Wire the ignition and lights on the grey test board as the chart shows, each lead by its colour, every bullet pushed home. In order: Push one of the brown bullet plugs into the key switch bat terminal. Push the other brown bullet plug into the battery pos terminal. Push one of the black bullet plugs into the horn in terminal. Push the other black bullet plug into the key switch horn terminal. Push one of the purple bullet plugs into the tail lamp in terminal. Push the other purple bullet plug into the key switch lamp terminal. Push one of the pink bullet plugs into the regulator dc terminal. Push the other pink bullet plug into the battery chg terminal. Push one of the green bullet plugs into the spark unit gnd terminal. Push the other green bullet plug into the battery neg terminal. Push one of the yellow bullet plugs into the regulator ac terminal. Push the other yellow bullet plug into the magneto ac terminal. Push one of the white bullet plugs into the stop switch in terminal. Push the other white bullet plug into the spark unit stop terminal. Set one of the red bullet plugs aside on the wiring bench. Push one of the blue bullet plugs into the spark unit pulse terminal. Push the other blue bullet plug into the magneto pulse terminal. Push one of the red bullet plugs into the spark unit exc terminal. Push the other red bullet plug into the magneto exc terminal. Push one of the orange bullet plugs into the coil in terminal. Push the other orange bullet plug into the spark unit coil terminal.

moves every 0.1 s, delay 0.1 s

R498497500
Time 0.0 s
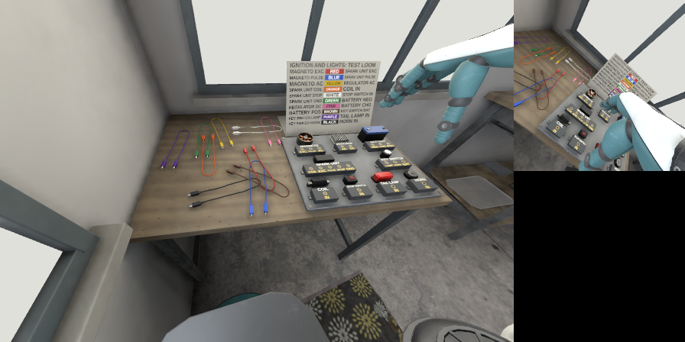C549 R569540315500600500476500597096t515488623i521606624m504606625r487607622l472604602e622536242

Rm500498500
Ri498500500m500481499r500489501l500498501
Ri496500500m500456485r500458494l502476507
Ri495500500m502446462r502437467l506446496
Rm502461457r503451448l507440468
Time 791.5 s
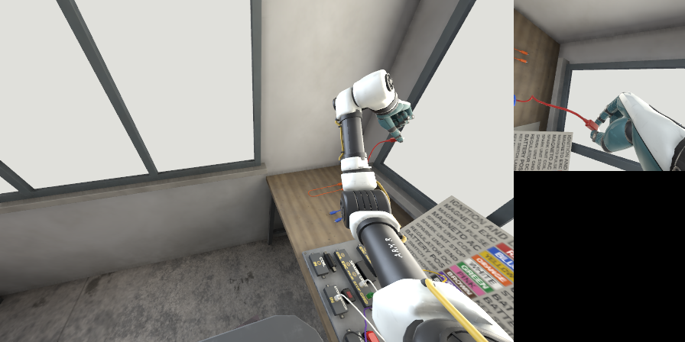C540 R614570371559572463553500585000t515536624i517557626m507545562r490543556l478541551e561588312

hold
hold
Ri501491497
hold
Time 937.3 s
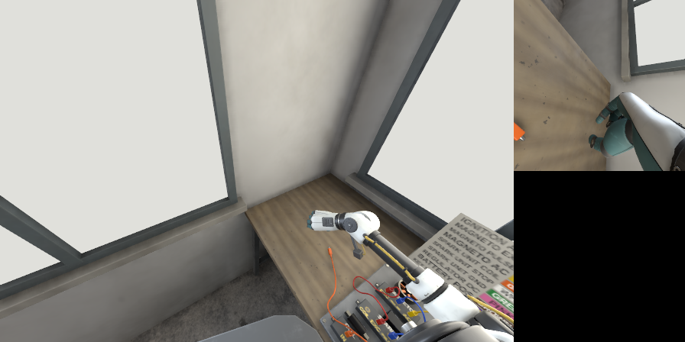C540 R563668356503581558400500504013t515527624i515566626m506543574r490540566l479539560e603611250

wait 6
R501498498
hold
hold
hold
B496499499
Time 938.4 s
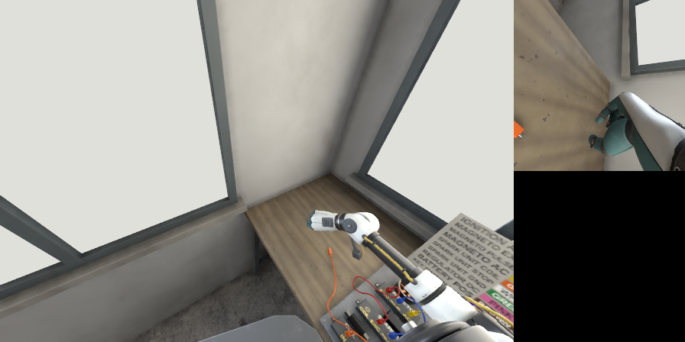C540 R563668356503580560400500504013t515527624i515566626m506543574r490540566l479539560e602612250

B484498496
B468495493
B456494490
B452493490
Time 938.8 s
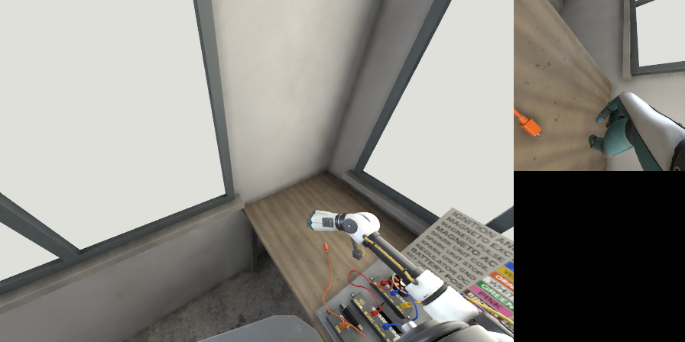C540 R564668355503580560400500504013t515527624i515566626m506543574r490540566l479539560e603611250

B457494491
B471495494
B487498497
hold
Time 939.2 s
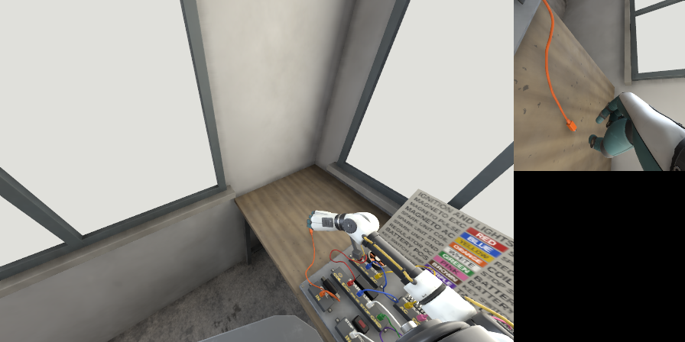C540 R563668357503580560400500504013t515527624i515566626m506543574r490540566l479539560e601612252

hold
hold
hold
hold
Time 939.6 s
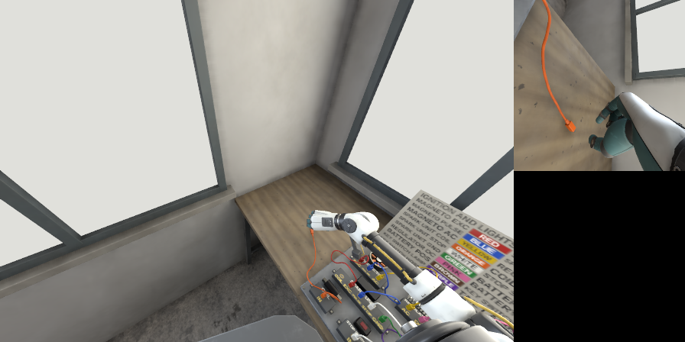C540 R563668356503580560400500504013t515527624i515566626m506543574r490540566l479539560e603612249

hold
hold
hold
hold
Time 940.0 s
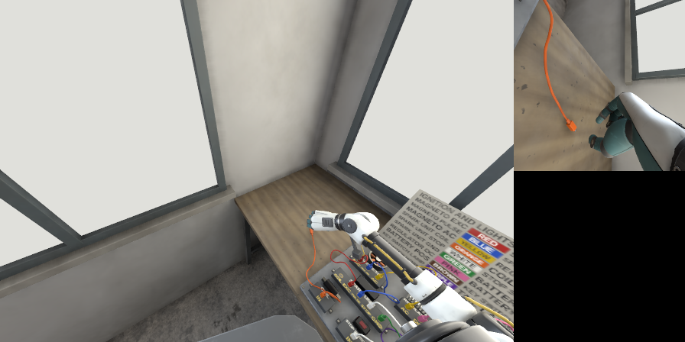C540 R563668356503580560400500504013t515527624i515566626m506543574r490540566l479539560e602612249

R499499497
R500504497502499500500
R500511496503499500500
R501520496505498500500
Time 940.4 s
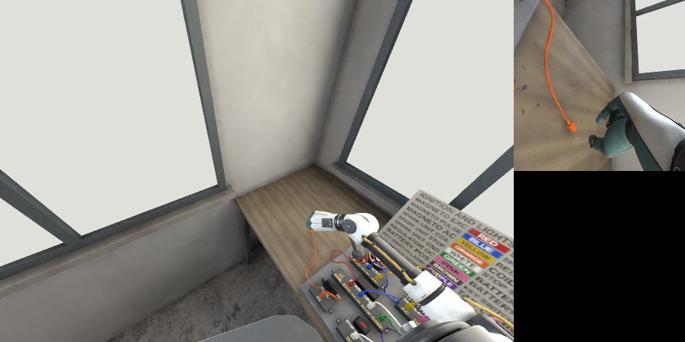C540 R563669356502579561400500503013t515527624i515566626m506543574r490540566l479539560e602612249

R501525496506497500500
R501525497505498500500
R500519498504499499500
R500514499
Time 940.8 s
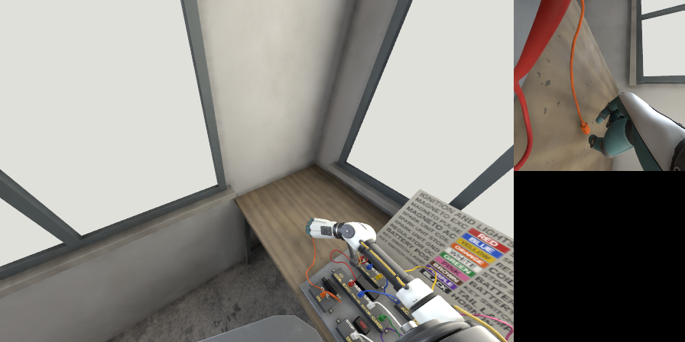C540 R563679356500575566400500501013t515527624i515566626m506543574r490540566l479539560e598617248

R500510499
R500507499500500500500
R500504499
hold
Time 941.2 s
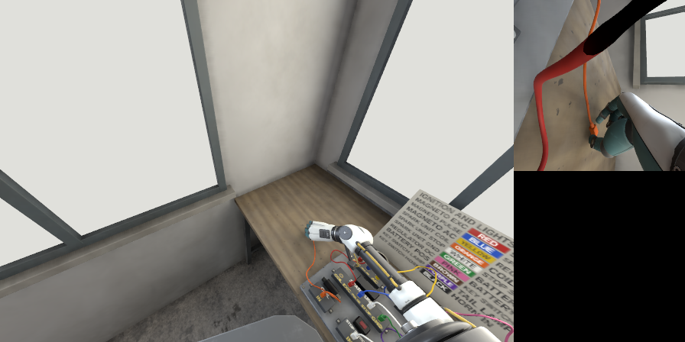C540 R563683356501574567400500500013t515527624i515566626m506543574r490540566l479539560e595620248

R500499498500500500500
hold
R501499498
hold
Rt500505500i500494500
hold
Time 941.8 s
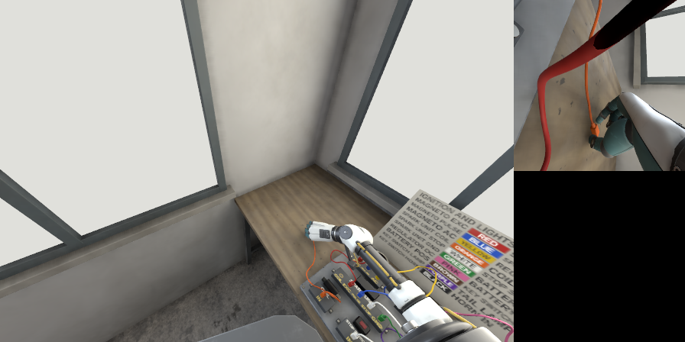C540 R563683356500574567400500500012t515527624i515566626m506543574r490540566l479539560e594620248

Rt500505500i500494500
Rt500505500i501494500
Rt500505500i501494500
Rt500505500i501493500
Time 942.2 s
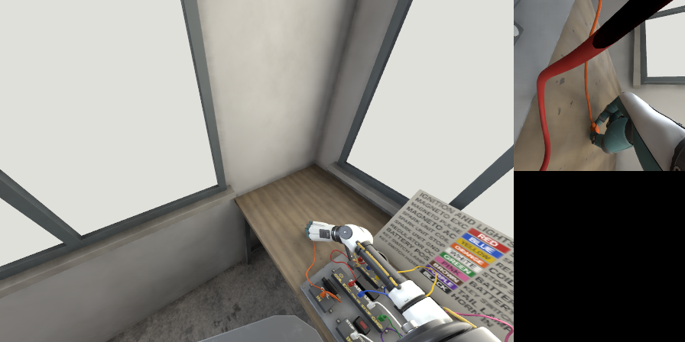C540 R563683356500574567400500500003t515534625i516559626m506543574r490540566l479539560e594620248

Rt500504499i501494498l500500499
Rt501509497i502490496m500500498r500500498l500500498
Rt501511496i502489495m500500497r500500497l501500497
Rt501507497i501494497m500500497r500500497
